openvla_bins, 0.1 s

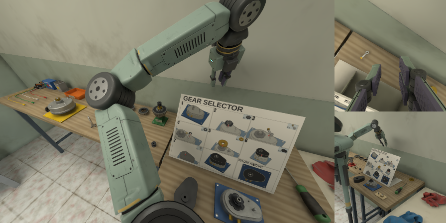R 208 -126 460, 21 41 89, 95 -29 -9, 27. Base. Camera 1356, 0 -78 -62

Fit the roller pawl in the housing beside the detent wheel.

123 128 142 120 114 109 57 128 128 128
